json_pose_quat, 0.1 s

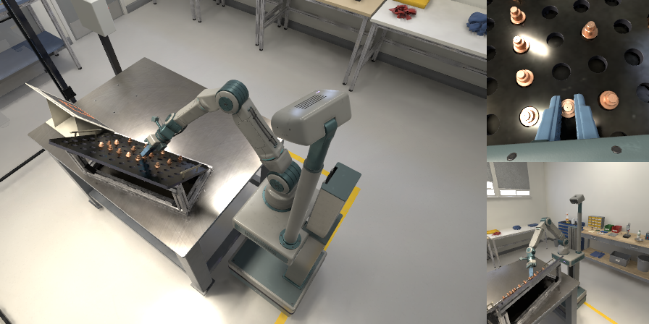R 669 219 196, 44 61 -66, 5 -75 -66, 15. Base. Camera -199 626 1284, 35 -47 -81, -81 -59 -1
{"arm": {"position": [0.669, 0.219, 0.196], "rotation": [0.349, -0.909, 0.057, -0.221], "gripper": 0.015}, "base": [0.000, 0.000, 0.000]}

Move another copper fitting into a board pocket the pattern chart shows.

{"arm": {"gripper": 0.034}}
